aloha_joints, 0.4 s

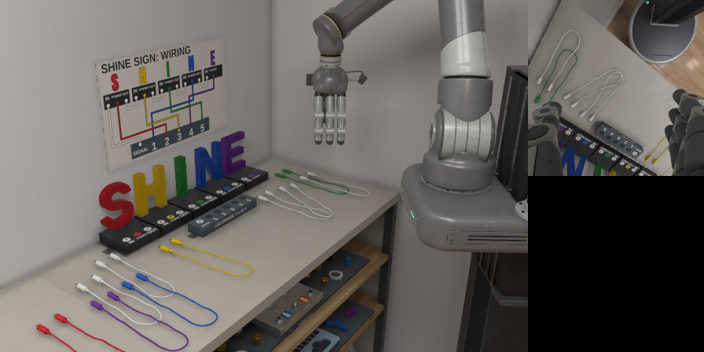R joints 96 19 45 113 -34 64 -150, 316 -397 285, 0 0 -100, 0 100 0, 152, tips 0 -92 176, 30 90 178, 0 90 178, -30 90 178. Torso joints 875. Base. Camera 427 1174 804, 4 -92 -40, -100 -4 -1
[1.673, 0.333, 0.785, 1.965, -0.590, 1.122, -2.624, 1.00, 0.000, -0.092, 0.176, 0.030, 0.090, 0.178, 0.000, 0.090, 0.178, -0.030, 0.090, 0.178, 0.875, 0.000, 0.000, 0.000]

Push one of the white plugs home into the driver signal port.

[1.672, 0.330, 0.786, 1.967, -0.589, 1.121, -2.621, 1.00, 0.000, -0.092, 0.176, 0.030, 0.090, 0.178, 0.000, 0.090, 0.178, -0.030, 0.090, 0.178, 0.875, 0.000, 0.000, -0.161]
